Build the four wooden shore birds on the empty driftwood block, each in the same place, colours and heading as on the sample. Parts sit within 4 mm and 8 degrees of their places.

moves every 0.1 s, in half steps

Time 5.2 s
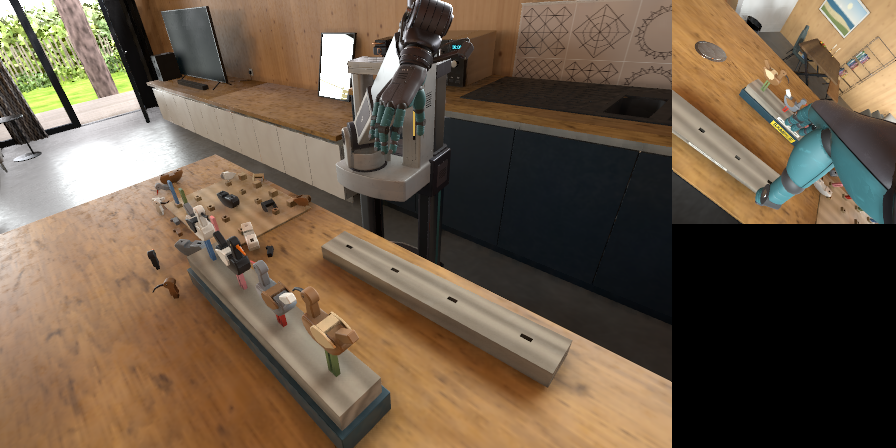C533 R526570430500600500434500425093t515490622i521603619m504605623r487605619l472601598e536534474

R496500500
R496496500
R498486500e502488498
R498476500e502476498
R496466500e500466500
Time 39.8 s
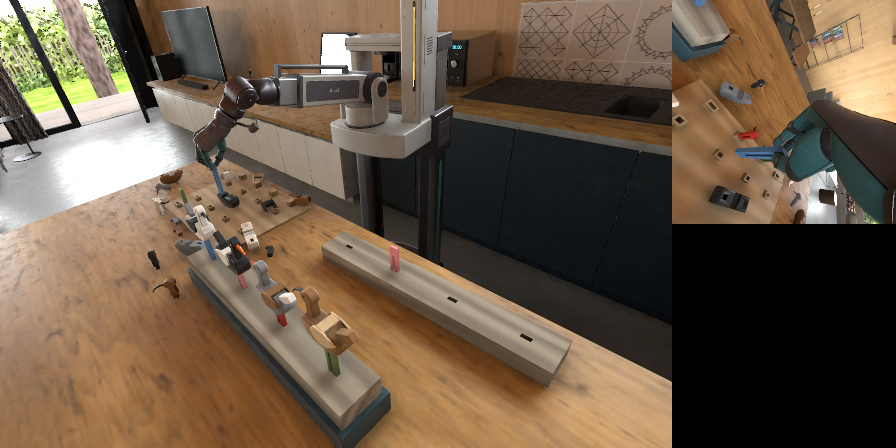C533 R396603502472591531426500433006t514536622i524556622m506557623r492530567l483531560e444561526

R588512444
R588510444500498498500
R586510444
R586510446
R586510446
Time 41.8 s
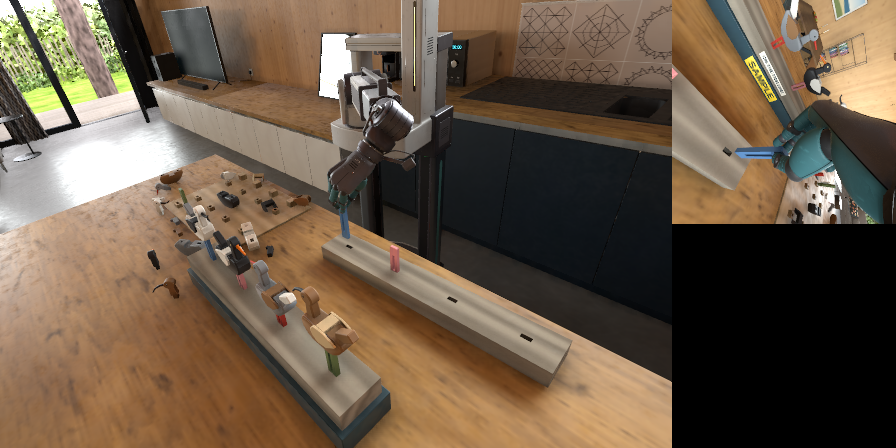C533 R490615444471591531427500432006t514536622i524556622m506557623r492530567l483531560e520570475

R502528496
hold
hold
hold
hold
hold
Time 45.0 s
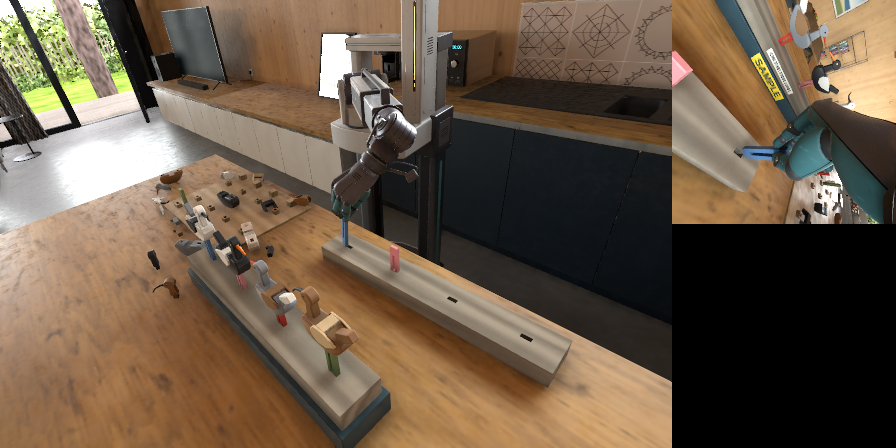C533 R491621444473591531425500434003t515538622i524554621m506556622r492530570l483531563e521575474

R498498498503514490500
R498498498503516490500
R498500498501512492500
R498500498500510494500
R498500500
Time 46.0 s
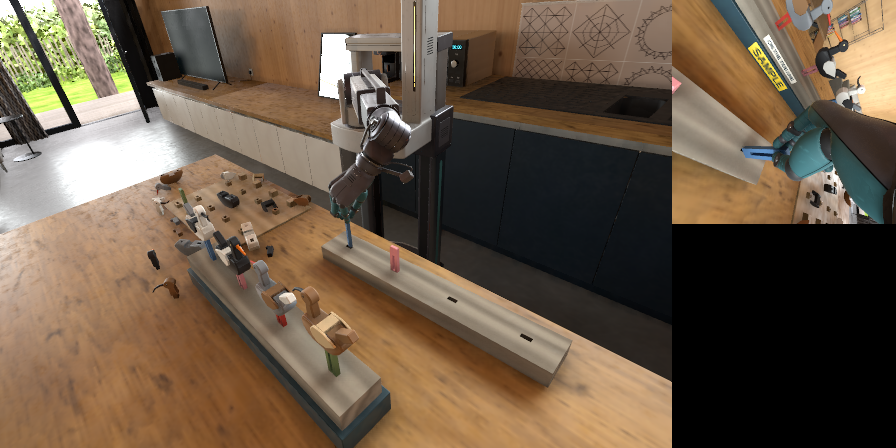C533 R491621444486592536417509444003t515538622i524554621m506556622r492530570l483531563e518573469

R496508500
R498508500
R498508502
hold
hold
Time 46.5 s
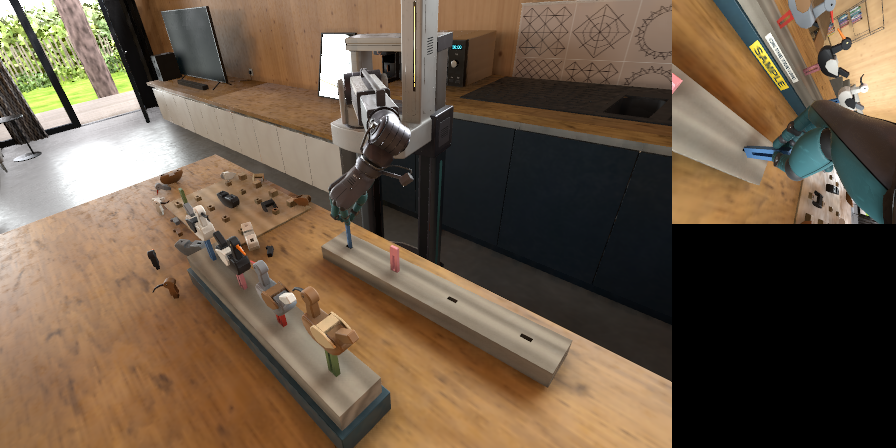C533 R491623444486593535417509444003t515538622i524554621m506556622r492530570l483531563e518574470

hold
R496506500
R496510500
R498512500
R498512500t498504499l501500501
R498510500l501500500
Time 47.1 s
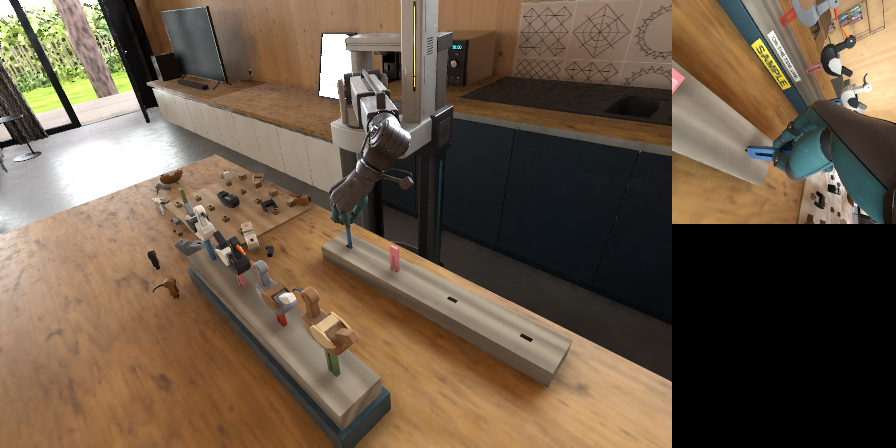C533 R491626444486592535417509444003t515538622i524554621m506556622r492530570l483531563e518576469

R496510500
hold
hold
Rt501505499r500500498
Rt501505498m500496498l501500500
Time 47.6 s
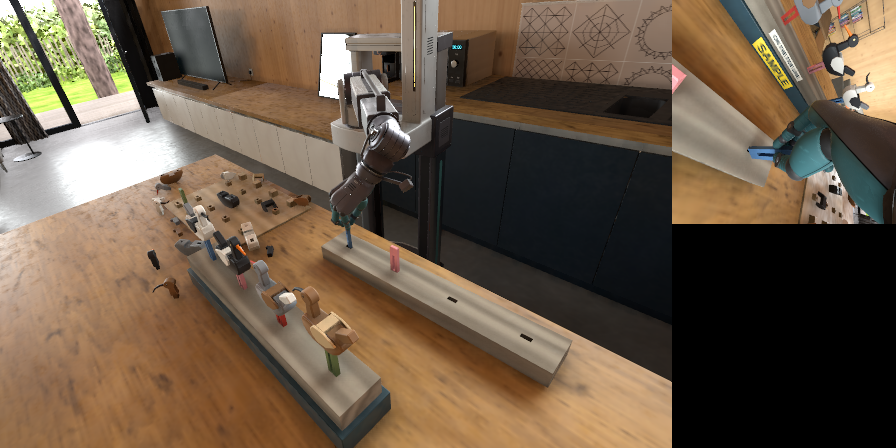C533 R491627444486593535417509444003t513538622i524554621m506556622r492530570l483531562e517577469

Rt501503499m500497499
Rt500501500m500499500r500500499l500500501
Rt499500500m500501500r500500501l500500501
Rt500499500i500501500
Rm500501500
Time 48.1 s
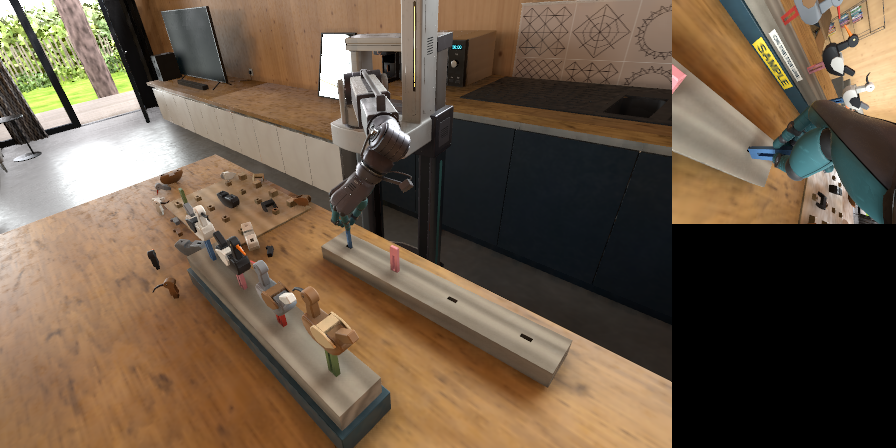C533 R491627444486593535417509444004t513537622i524554621m506558623r492530570l483531562e517577469

R498500500t500499500i500502501m500501500
Rt500497500i500504501m500503500
Rt500494500i500509502m500507500r499500502l500500502
Rt501491500i500511502m500510500r499501503
Rt501490500i500513501m500511500l500500502
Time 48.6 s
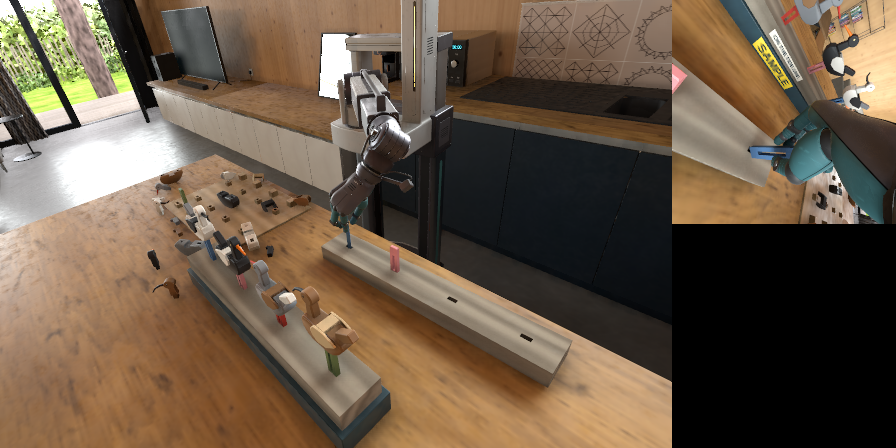C533 R491627444486593535417509444018t514531622i524563623m506565623r492530572l482531564e517577469

Rt501489500i500513500m500511500r500501503l500501502
Rt501491500i500511500m500509500r500501503l500501502
Ri500505499m500505500r500501503l500501502
Rr500500503l500501505
Rr500500502
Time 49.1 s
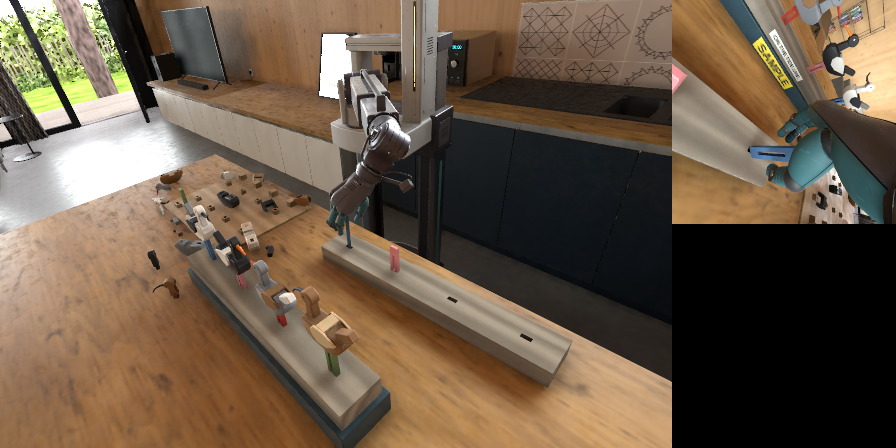C533 R491627444486593535417509444043t515519622i524576623m507577623r492531577l482532567e517577470

hold
hold
R498490500
R498480500
R496472502
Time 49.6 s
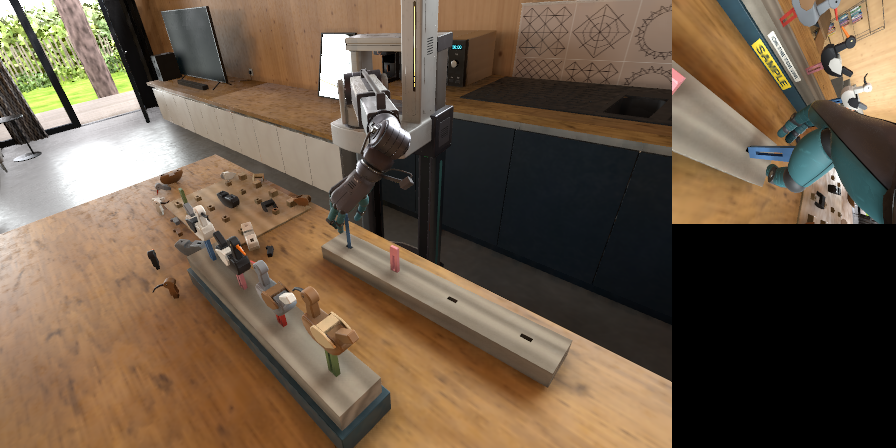C533 R491625444486593535417509444043t515519622i524576623m507577623r492531578l482532570e518575469

R492468503
R467468512500502500500
R438472522496504500500
R414488530494506500500
R399506535494508500500
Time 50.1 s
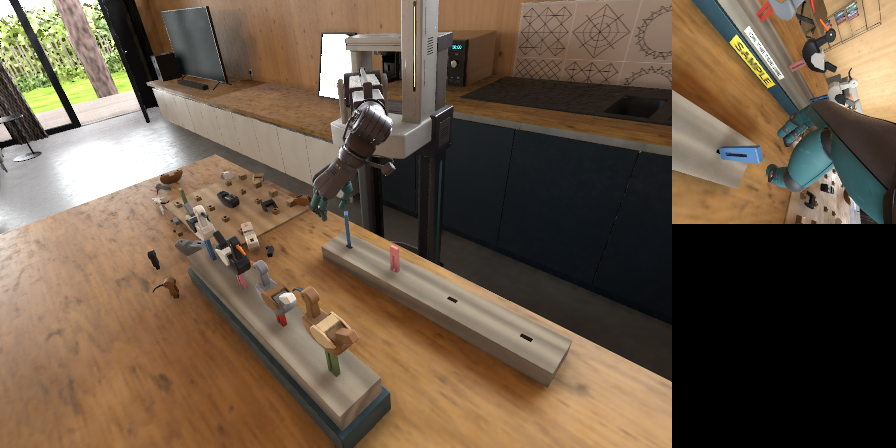C533 R480618448487593533416508446043t515519622i524576623m507577623r492531578l482532570e507570474

R395516537494508500500
R395520539494508500500
R397522537494508502500
R397522537494508502500
R397522537494506502500
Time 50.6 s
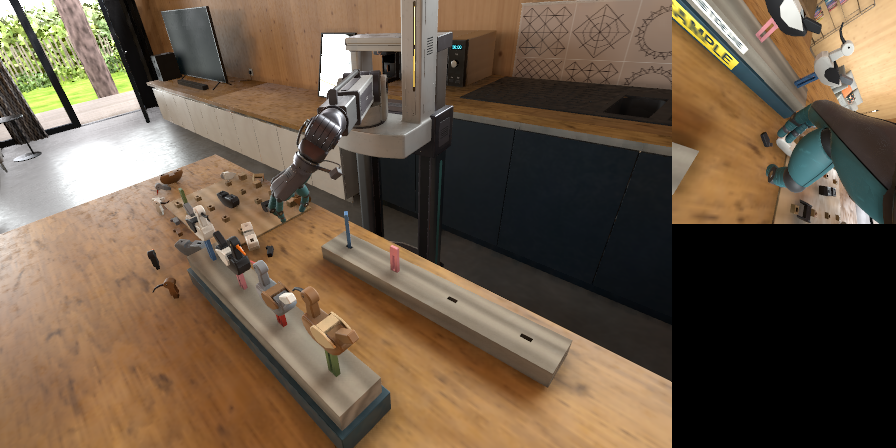C533 R452623458490595529412505453043t515519622i524576623m507577623r492531578l482532570e484574485

R395522537494506502500
R397522537494508502500
R401522538492508501500
R410520534494506504500
R424518527496506502500
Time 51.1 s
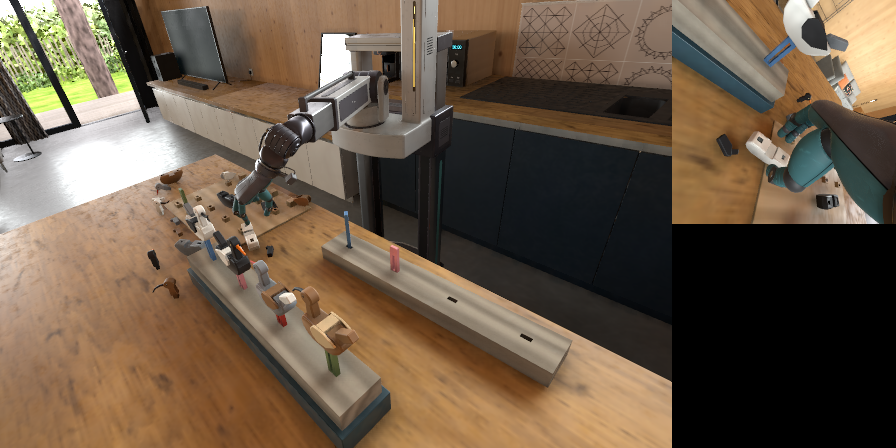C533 R425629468491597523409502458043t515519622i524576623m507577623r492531578l482532570e463580494

R449522517496504502500
R471526510
R488516505
hold
hold
hold
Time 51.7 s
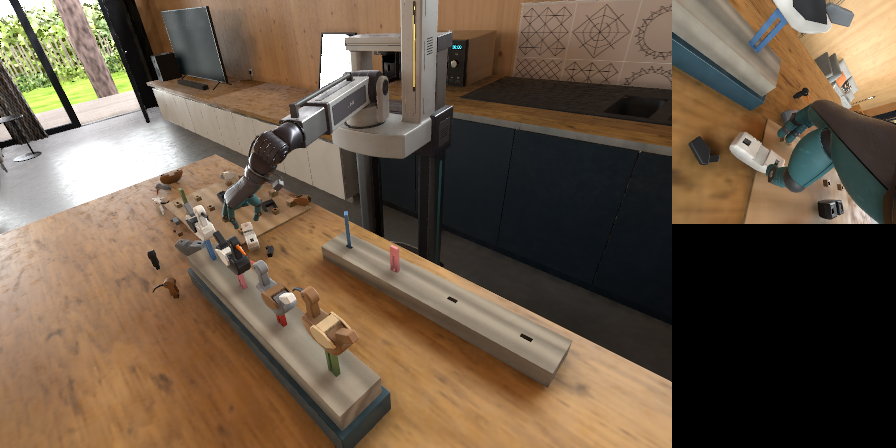C533 R418634471491597522408500460043t515519622i524576623m507577623r492531578l482532570e457583497

hold
R498502500
hold
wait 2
R500518500
R500538500
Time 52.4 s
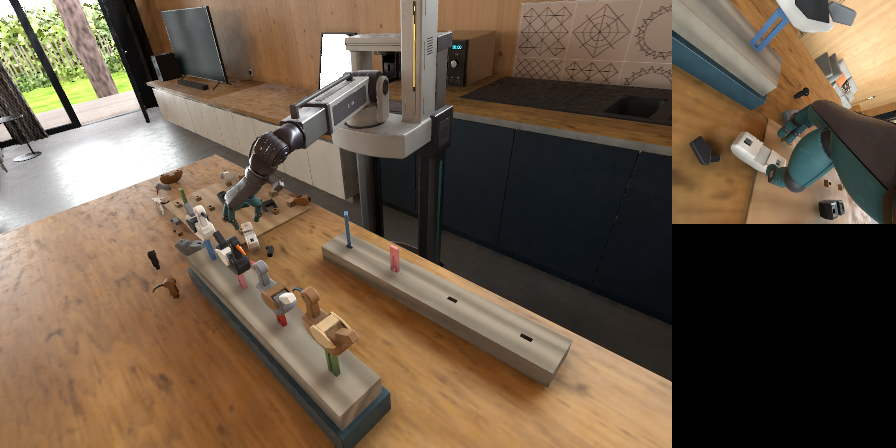C533 R418634470491597522408500460043t515519622i524576623m507577623r492531578l482532570e457585496

R498542500
R496536500
R496528502
R498522502
R498518500
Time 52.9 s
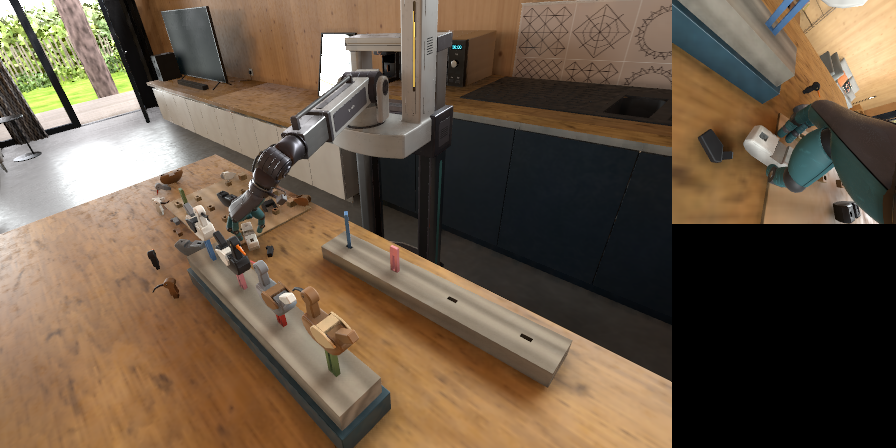C533 R418645471491597522408501460043t515519622i524576623m507577623r492531578l482532570e457593496

R498514500
R498510500
R498504500500502500500
hold
hold
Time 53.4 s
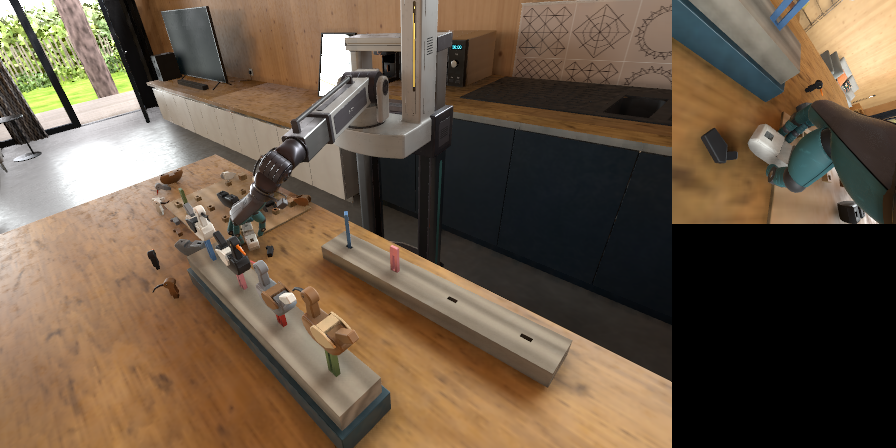C533 R418647470491597522408500461043t515519622i524576623m507577623r492531578l482532570e457594496

Rt500503500i500499500m500498500
Rt500506500i500496500m500495500
hold
Rt500505500i500496500m500495500
Rt500505500i500496500m500495500
Rt500505500i500496500m500495500
